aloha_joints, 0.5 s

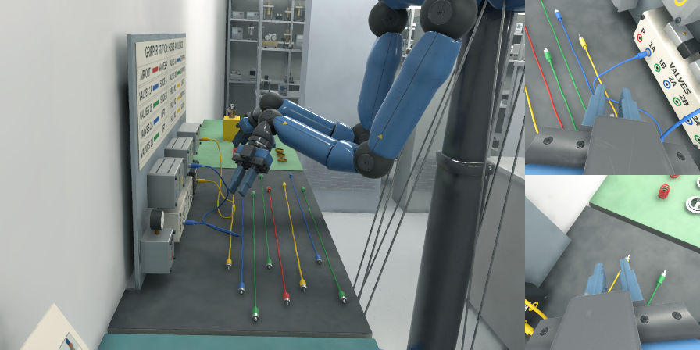R joints 8 -1 114 -30 -79 40, 511 -389 153, 43 -56 -71, -79 -62 0, 23. L joints -39 14 90 -46 -104 83, 510 69 129, 39 59 -71, 83 -55 0, 23. Torso joints 782. Base. Camera 509 1245 529, -5 -96 -29, -100 4 5
[-0.680, 0.248, 1.578, -0.810, -1.817, 1.455, 0.24, 0.144, -0.020, 1.986, -0.525, -1.371, 0.706, 0.24, 0.782, 0.000, 0.000, 0.000]

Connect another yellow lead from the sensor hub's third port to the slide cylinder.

[-0.446, 0.217, 1.555, -0.804, -1.864, 1.577, 0.24, 0.150, 0.058, 1.789, -0.675, -1.431, 1.013, 0.24, 0.782, 0.000, 0.000, 0.000]
